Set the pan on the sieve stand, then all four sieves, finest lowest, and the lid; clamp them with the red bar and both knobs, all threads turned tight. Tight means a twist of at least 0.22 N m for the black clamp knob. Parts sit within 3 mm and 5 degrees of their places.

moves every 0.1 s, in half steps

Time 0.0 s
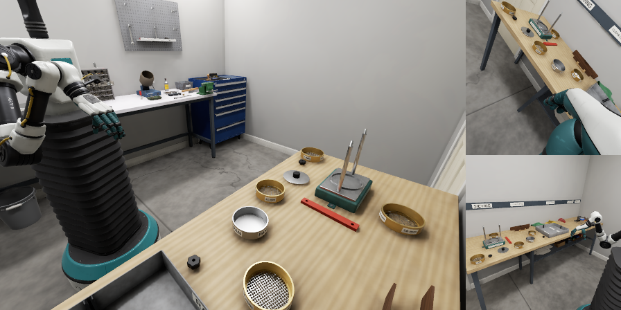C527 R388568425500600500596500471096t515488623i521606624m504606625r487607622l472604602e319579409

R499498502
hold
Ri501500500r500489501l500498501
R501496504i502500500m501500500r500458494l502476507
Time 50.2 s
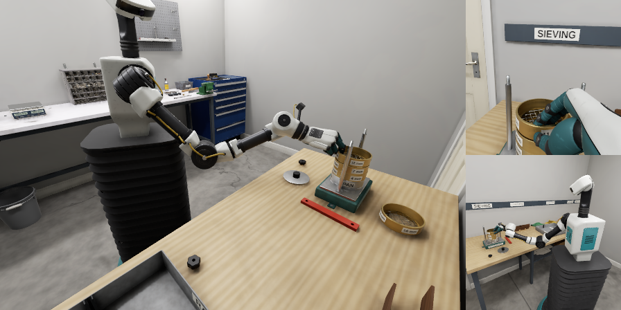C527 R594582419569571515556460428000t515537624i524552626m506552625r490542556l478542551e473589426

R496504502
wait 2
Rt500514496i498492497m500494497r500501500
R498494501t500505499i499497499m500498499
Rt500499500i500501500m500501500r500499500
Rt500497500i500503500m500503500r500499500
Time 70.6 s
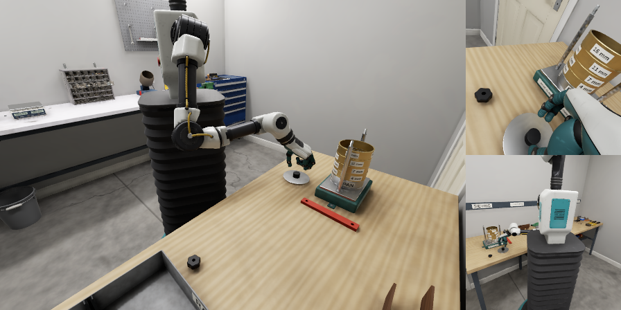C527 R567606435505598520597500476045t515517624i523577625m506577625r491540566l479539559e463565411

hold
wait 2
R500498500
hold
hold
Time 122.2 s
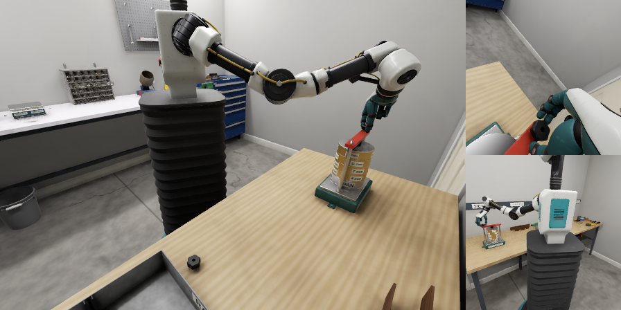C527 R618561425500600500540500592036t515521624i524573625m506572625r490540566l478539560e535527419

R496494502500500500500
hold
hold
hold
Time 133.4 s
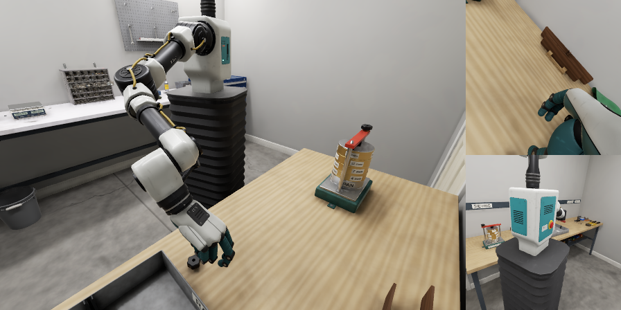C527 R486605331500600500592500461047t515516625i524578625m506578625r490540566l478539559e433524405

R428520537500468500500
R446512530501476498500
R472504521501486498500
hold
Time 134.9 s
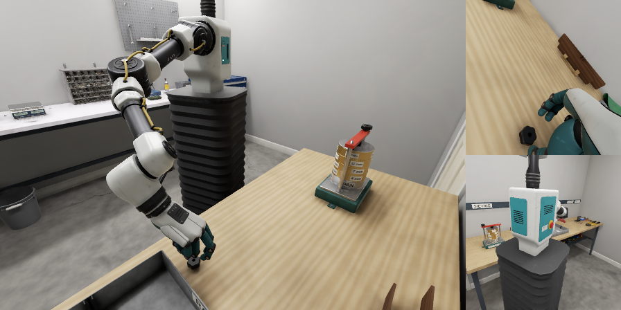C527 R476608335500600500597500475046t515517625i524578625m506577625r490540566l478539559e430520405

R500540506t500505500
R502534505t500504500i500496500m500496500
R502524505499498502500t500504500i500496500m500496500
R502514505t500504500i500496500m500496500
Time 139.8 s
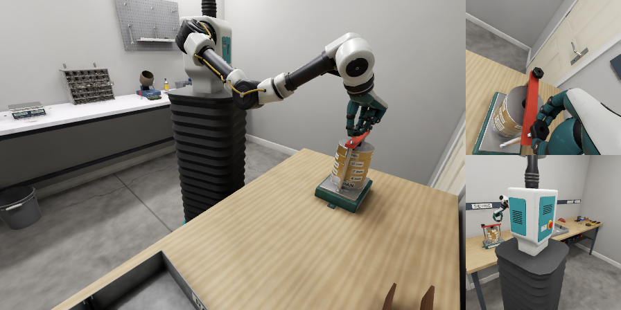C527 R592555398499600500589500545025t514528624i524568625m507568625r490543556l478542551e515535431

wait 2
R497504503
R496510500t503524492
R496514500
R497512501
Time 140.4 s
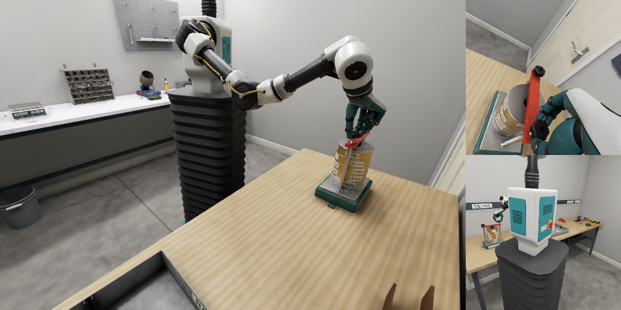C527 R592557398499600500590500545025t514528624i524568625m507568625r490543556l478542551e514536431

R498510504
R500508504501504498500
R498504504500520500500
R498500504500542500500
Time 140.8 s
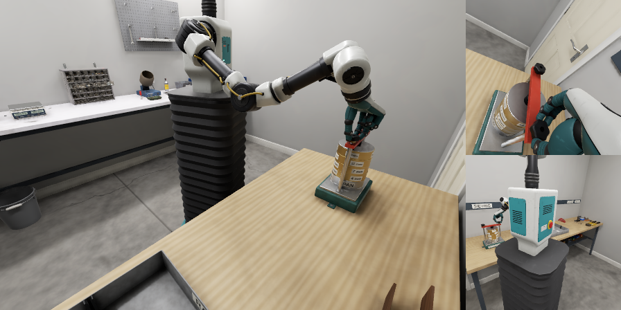C527 R592559398500600501592500540025t514527624i524567625m507567625r490543556l478542551e513538432

R498500504500564500500
R498500504500578500500
R498500504499586502500
R498500504499588502500
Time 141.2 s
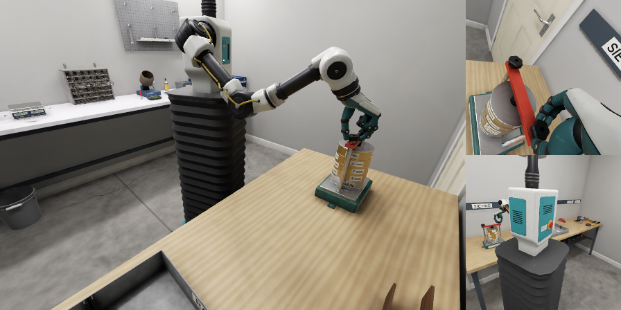C527 R592560398500600501600500491025t514527624i524567625m507567625r490543556l478542551e511546440

R498500504500586500500
R499500502498588499500t504524492
R499500502499586502500
R499500502499584502500
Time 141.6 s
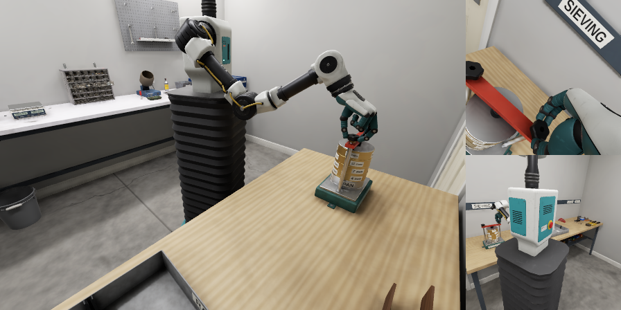C527 R592560398501600501582500443025t515527624i524567625m507567624r490543556l478542551e515549452

R499500502499574502500
R499500502497560501500
R497500501498536499500
hold
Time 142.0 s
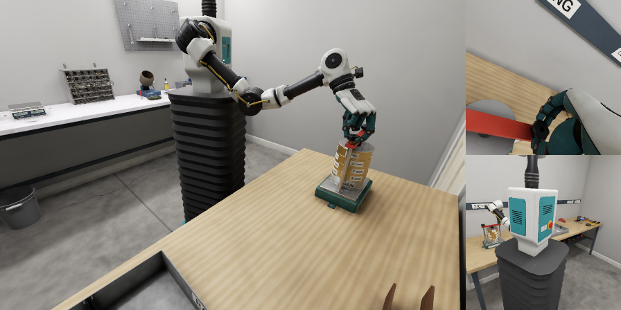C527 R592560398501600500546500411025t515527624i524567625m507567624r490543556l478542551e520546458

R497500501500504500500
hold
hold
Rt502513497i499494499m499494498
Rt500501500i500499500m500499500
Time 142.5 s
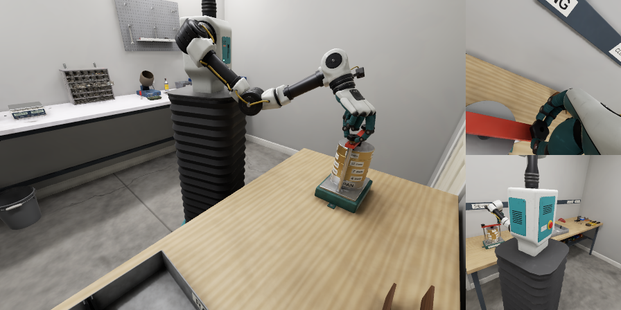C527 R592560398501600500545500411026t515527624i524567625m507567624r490543556l478542551e520546458

Rt500498500i500502500m500502500
Rt500496500i500504500m501504500
Rm500504500
hold
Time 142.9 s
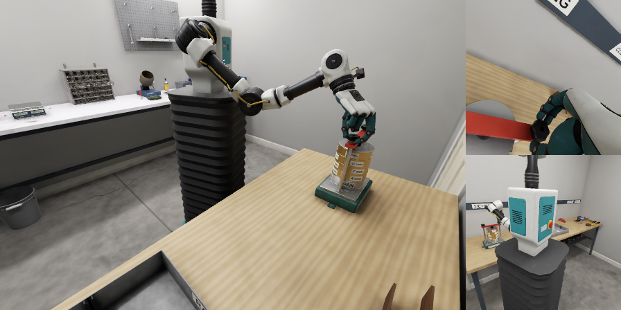C527 R592560398500600500545500411033t515523624i524571625m507570625r490543556l478542551e519546458

Rt500498500i499500500m500501500r500499502l500499501
Ri499500500r500497503l500499504
R501496503i500501500r500498506l500499503
R503498497m500501501r500499504l501499505
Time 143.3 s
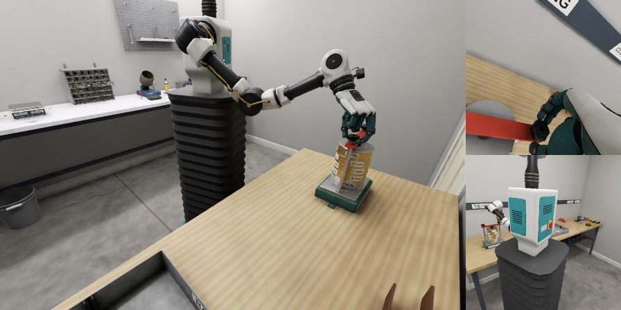C527 R592560398500600500545500411036t515521624i523572625m507572625r490540560l478540554e520546458

R516500494500492500500r500500503l500500503
R533498494500478500500r500500502l500500503
R542496492500468500500r500500502l500500502
R540496482498464499500t501506500r500500502
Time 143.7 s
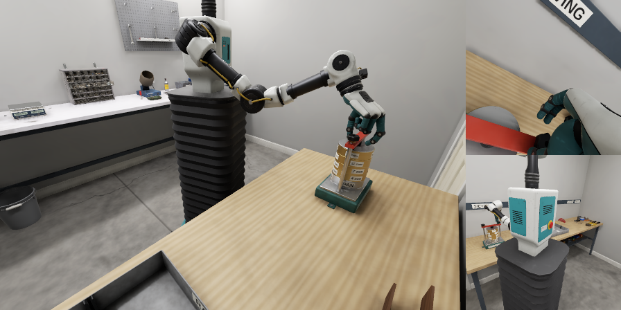C527 R598560396500600501558501419044t516513625i524572625m507573626r490541563l478540558e521543455

R525498471498462499500t501509499r500500502
R502496464498462499500t498511499r500500502l501500501
R481496468498462499500t494511498
R463496480498462499500t491507499l501499501
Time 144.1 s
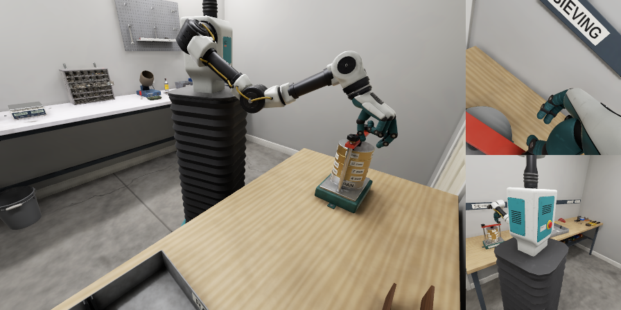C527 R600560390500600500577500436028t521530623i524572625m507573626r490541565l479540559e520541448

R455500503500462500500t489499500
R460502529500460500500t491492501
R477500549500460500500t495489502
R500498556500462500500t499490501
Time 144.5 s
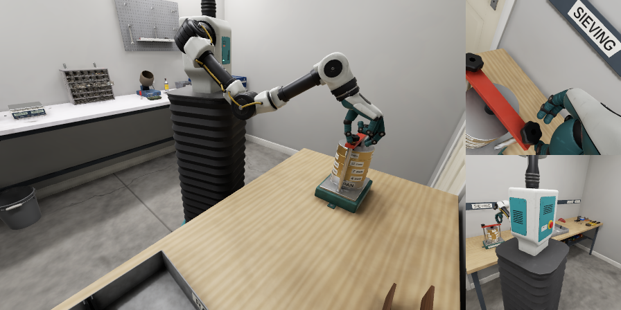C527 R593561395500600500591499459033t508524623i524572625m507573626r490540565l479539559e513547445

R522498550500462500500t503492501
R537498537500462500500t506496501
R542498518500462500500t509502501
R542498498500464500500t508508501
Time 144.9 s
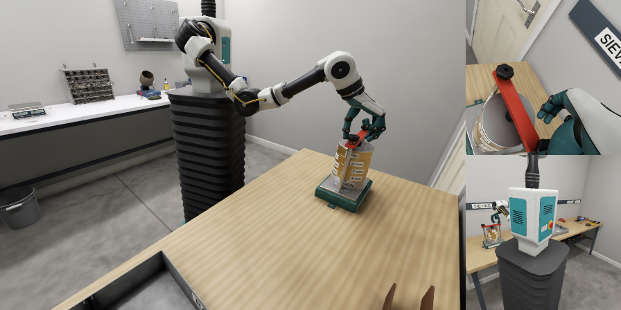C527 R599561401500600500598500481049t513509625i524572625m507573626r490540565l479539559e516544446

R530498480500464500500t504514500
R512496466501462498500t498516499
R488496462499462497500t494512499
R467496469498462499500t489506499
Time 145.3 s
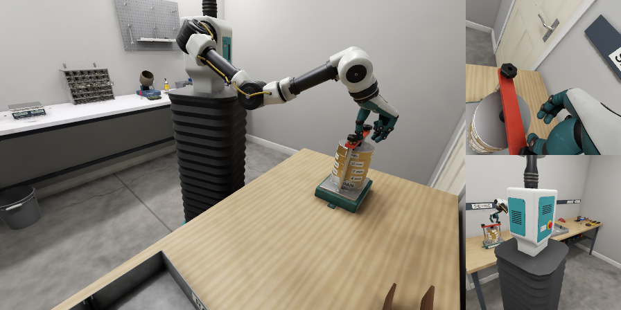C527 R603560397501600500600499510025t522533623i524572625m507573626r490540565l479539559e519537438

R453500489500462500500t489496500
R448502511500462500500t492489502
R456502534499462502500t497484503
R475500555499462502500t503483503
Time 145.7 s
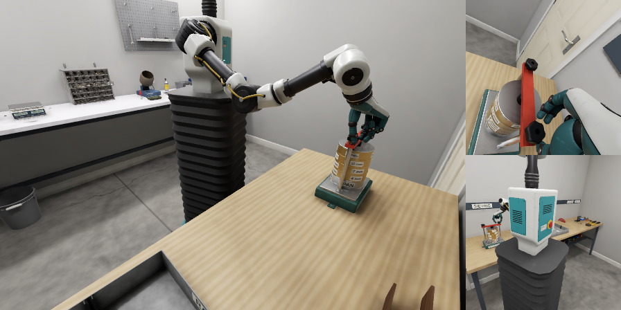C527 R594561398500600499594500535035t505523623i524572625m507573626r490540565l479539559e514538434

R500498558502462501500t507489502
R520498551502462501500t510496501
R533498529502468501500t510504500
R541500506500478500500t507510500
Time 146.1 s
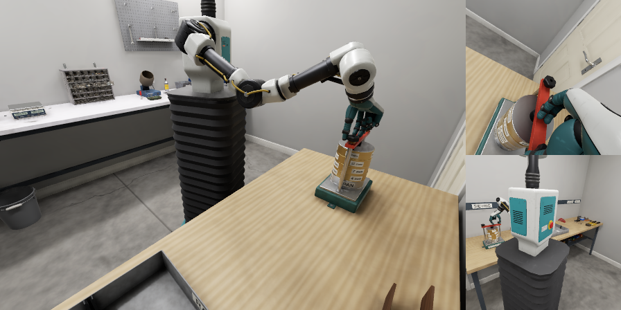C527 R597561406499600500583500556049t521509625i524572625m507573626r490540565l479539559e518535436

R536498482501488498500t500514499
R521496465t496512499
R503496456t490511499
R481500453t488501500
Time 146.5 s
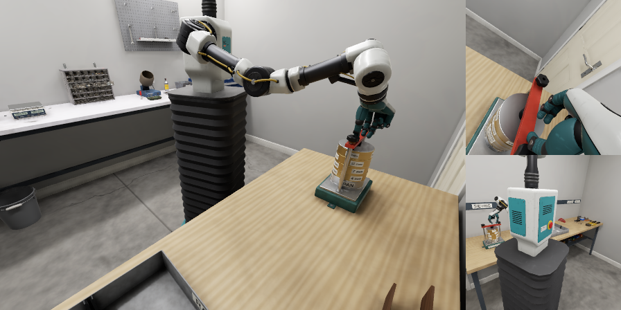C527 R602561401501600501581499559024t524533622i524572625m507573626r490540565l479539559e523525433

R462502467t488493502
R449502487t488486503
R450504512499500502500t493481504
R459504535t501480504
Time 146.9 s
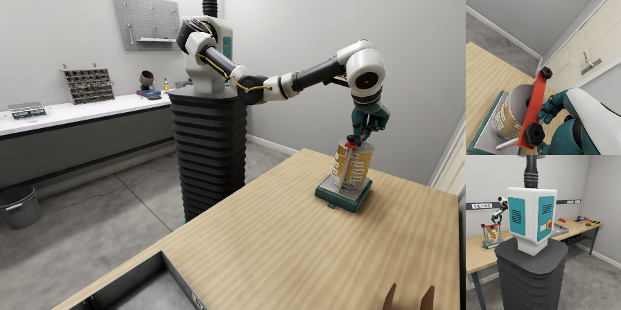C527 R594561398501600500581500559035t504522623i524572625m507573626r490540565l479539559e518530431

R484500550t506487502
R510498550t509495501
R532498533t509501501
R544498514t507506500
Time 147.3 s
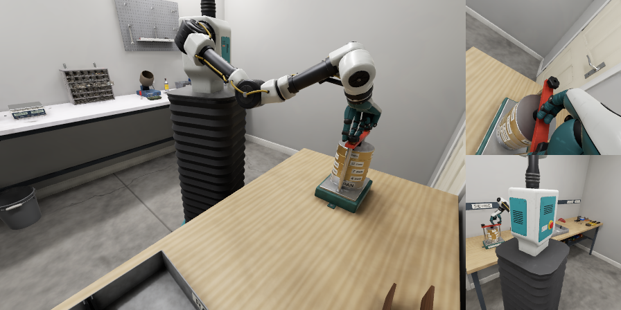C527 R596561406500600500581500559051t517507625i524572625m507573626r490540565l479539559e518535435

R542498492500500500500t504512500
R533498473t497516499
R515496459t494515499
R497496451t487513499
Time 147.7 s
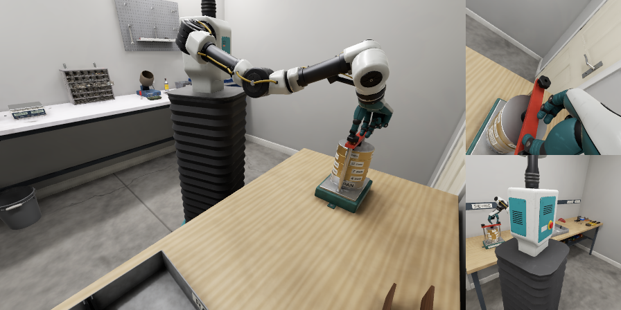C527 R602561404500600501581500559032t530525623i524572625m507573626r490540565l479539559e523526434

R474502454t486501500
R456504471t486492502
R448506496t487484503
R448506520t493479504
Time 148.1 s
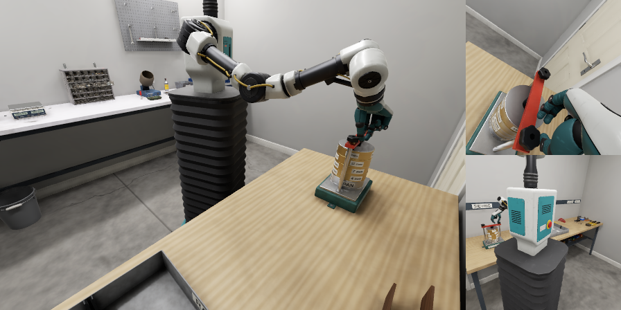C527 R598561398501600500580499559020t507538620i524572625m507573626r490540565l479539559e519529431

R464504539t499477504
R491498553t509486503
R519496547t509495502
R540498529t511501501
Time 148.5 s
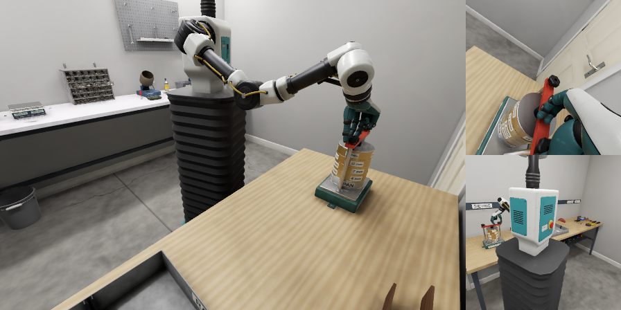C527 R594561405500600500580500559050t508508624i524572625m507573626r490540565l479539559e517536435

R547500507t509509501
R544500483t504515500
R530500465t497520500
R511498453t493518499
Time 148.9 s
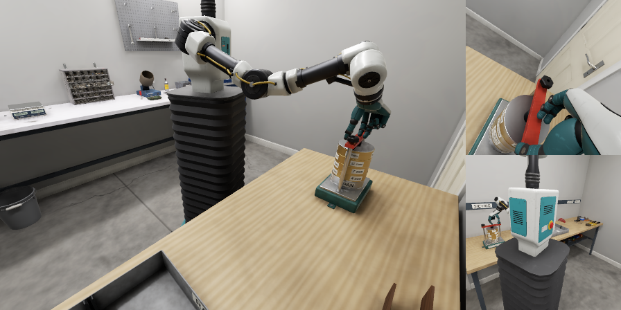C527 R601562404499600501581500559043t537515624i524572625m507573626r490540565l479539559e523527435

R490498450t485517499
R473500456t480510500
R462502471t476501501
R461504490t473492503
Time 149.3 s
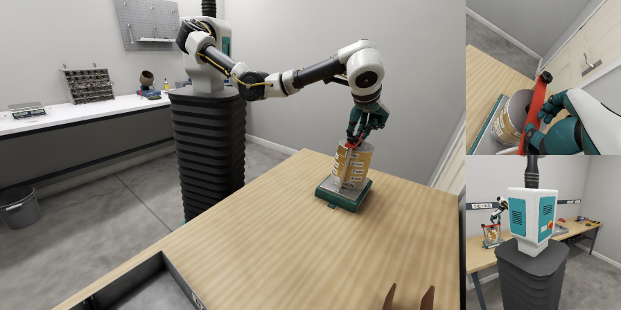C527 R596561401500600501581499559017t533541619i524572625m507573626r490540565l479539559e520529432

R466506508t473484504
R481506520t475477505
R501506524t471474503
R522506520t475472502
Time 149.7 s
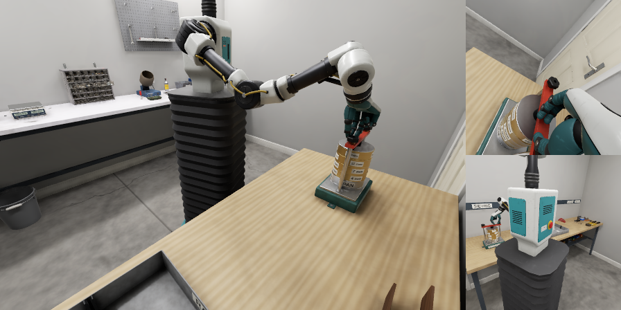C527 R595561406500600500580499559026t514532622i524572625m507573626r490540565l479539559e517536434

R534506506t478474500
R542504483t480479498
R536502461t481485497
R522502442t478489497
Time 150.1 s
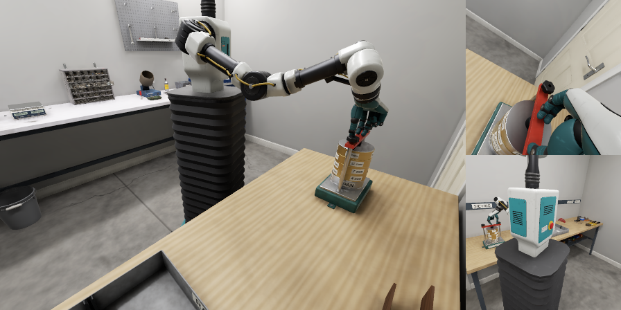C527 R602561407500600501581499559037t516521624i524572625m507573626r490540565l479539559e522529436

R498504432t476489497
R468508441t485485498
R456500475t509503502
R452492506t518511503
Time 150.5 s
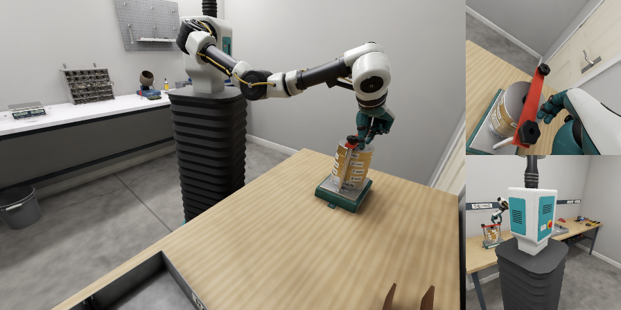C527 R597563396500600500581500559048t500511623i523574625m507573626r490540565l479539559e521526431

R458490524t519512502
R467490527i501496500
R475490524i505493500
R489492500
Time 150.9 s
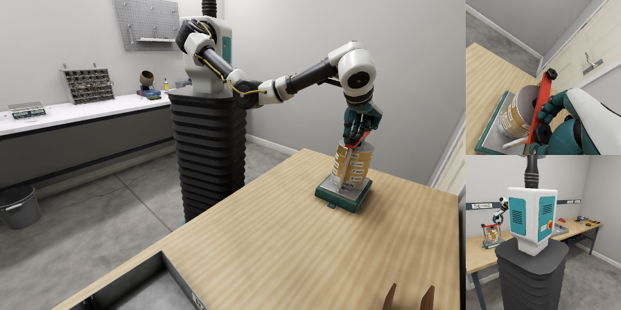C527 R592561399500600500581500559037t514520624i523572626m507573626r490540565l479539559e515535431

R502496490i501500500r500500501
hold
hold
hold
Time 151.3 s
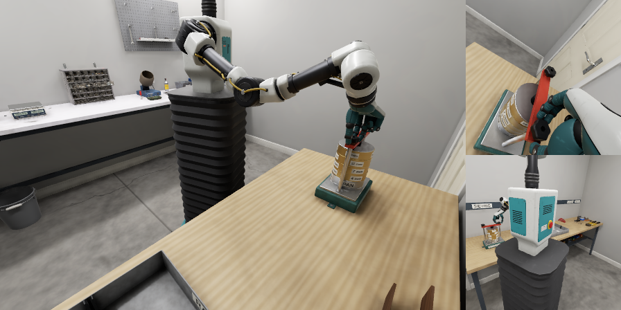C527 R592562397500600500581500559037t515521624i524572626m507573626r490540566l479539559e516532430

hold
R496496505
hold
hold
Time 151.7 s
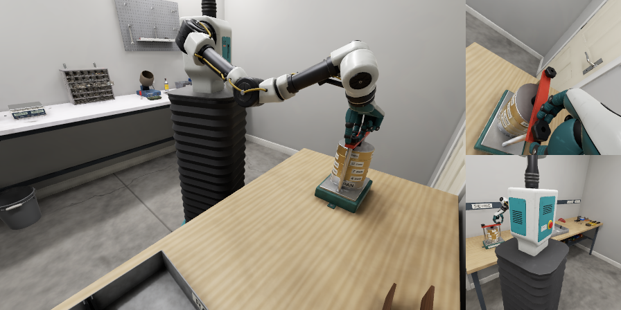C527 R592561398500600500581500559037t515521624i524572626m507573626r490540566l479539559e516533430

R497498501
hold
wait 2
R500494504t500504500i500494500m500494500
R500492504
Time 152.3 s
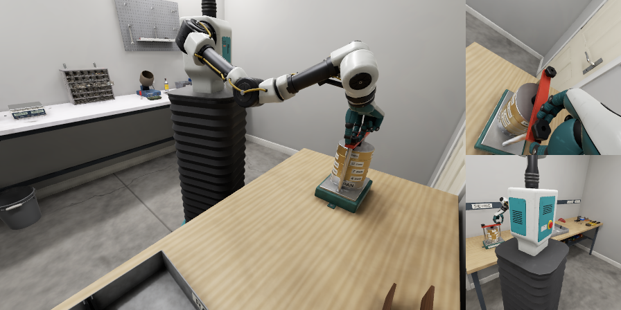C527 R592561398500600500581500559035t515521624i524571626m507572626r490540566l479539559e516533430

R500492504i500494500m500494500
Rt500504500i500499499m500499499
Rt500499500i500498499m500498499
Rt501512497i499492498m499492497r500500498l500500499
Rt502525492i498486496m499486495r500500497l500500498
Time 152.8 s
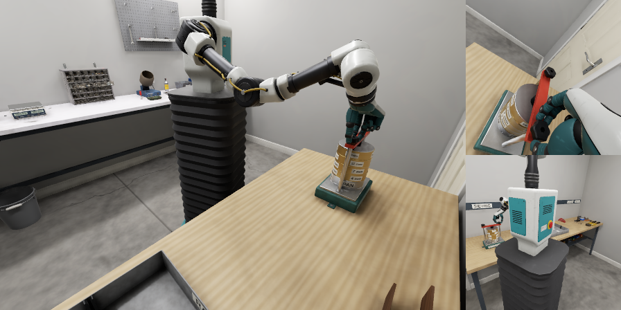C527 R592561398500600500581500559028t515525624i524567625m507568626r490540566l479539559e516533430

R498494504500504500500t504534487i497481494m499481492l501500497
R498494504500522500500r500500497
R498494504498546499500i497482494r500500497l501501497
R498494504498570499500
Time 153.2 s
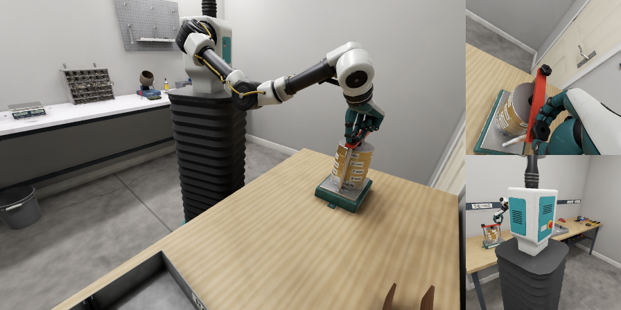C527 R592561398500600500589500547024t512527624i524565625m506567625r490540562l479539556e513537432

R499494502500586500500r500500497l500500498
R498494499500594500500t509533487m499482492r500500497l500500498
R498494499500596500500
R498494499497596501500t511533487r500501497l500501498
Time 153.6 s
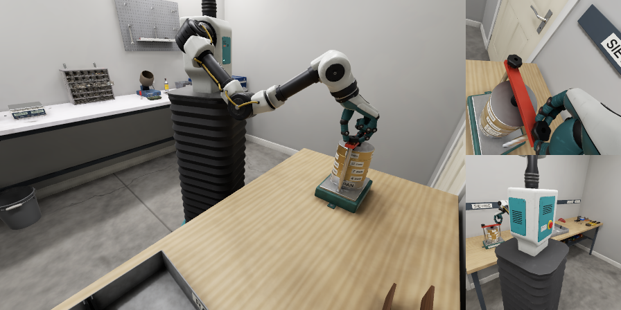C527 R592561398500600501599500487024t510527624i525564625m507567625r490540559l479540553e511547441

R498494499497598501500
R496494498497598501500
R496494500498596499500t513533487r500501499l500501499
R494494500497584501500
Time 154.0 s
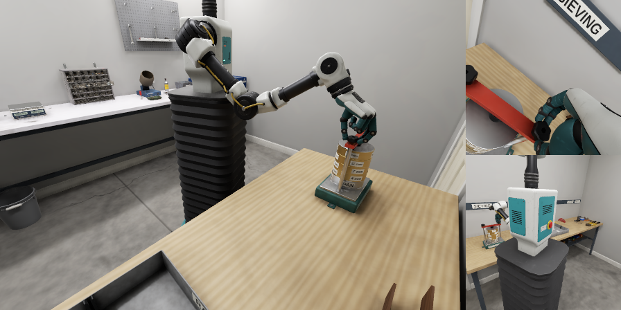C527 R593561398501600500570500429024t509527623i525564625m507567625r490541557l479541552e516549454

R494494500499568502500
R494494500499540502500t515533487m498481492r499501499
hold
hold
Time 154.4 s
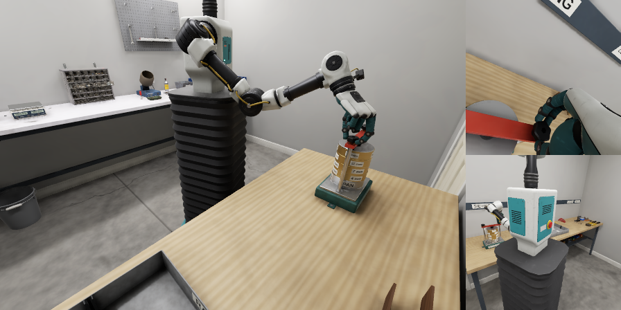C527 R593561398501600500546500411024t509527623i525564625m506567625r490542556l478541551e519547458

R494494500499504502500t517533486r500501499
hold
hold
R494494500499514502500t518533486i496483494
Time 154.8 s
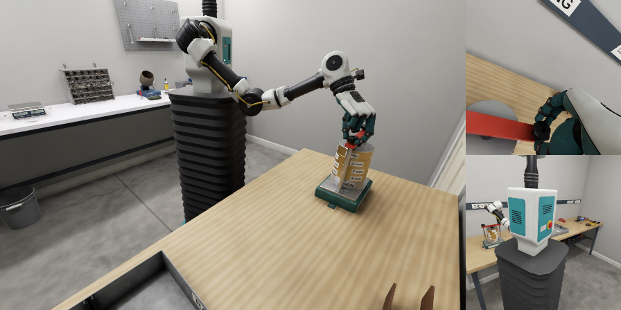C527 R593561398500600500545500411024t510527623i525564625m505567625r490543556l478541551e519547458

R494494500499526502500
R494494500500532500500
R494494500500532500500
R494494500499522502500
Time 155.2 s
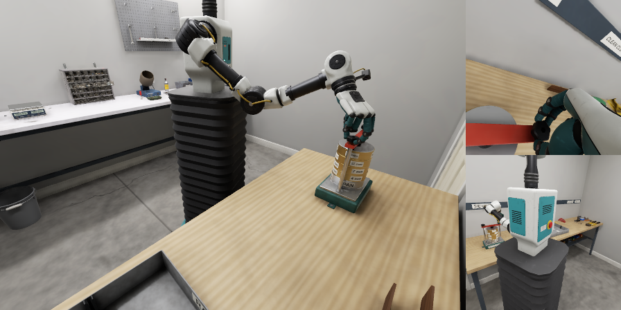C527 R593561398501600500530499404024t510527624i525564625m505567625r490543556l478541551e521545460

Rt518534486i495482493
hold
hold
R493494501502528501500t519534485
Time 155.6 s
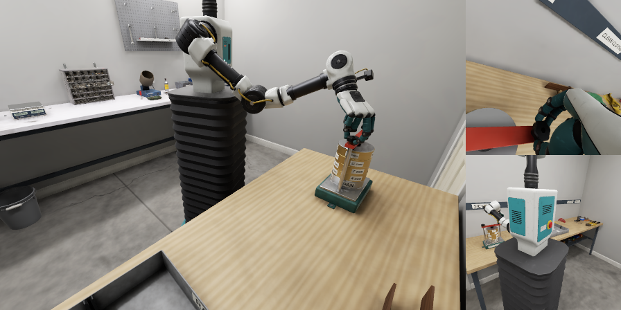C527 R593561398501600499527499404024t511527624i525565625m505567625r490543556l478541551e522544460

R493494501502550501500
R498494504500562500500i497480493m500486494
R502496505499560502500
R508494506500540500500i497478492m501494497
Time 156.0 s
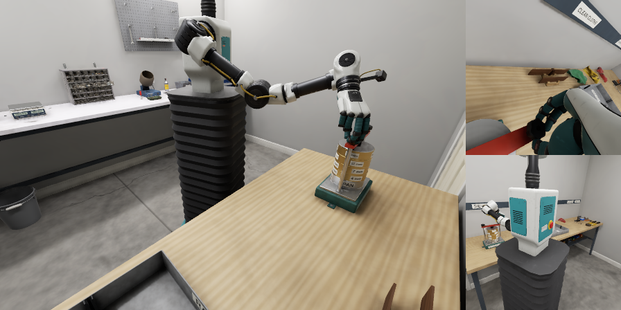C527 R590561398500600499491499400020t513527624i525566625m505558623r490543556l478541551e526538460

hold
R508496501
hold
Ri495476491m500492497
Rt509518495i497488497m500496499
R508494501t499500500i501500500m500499500
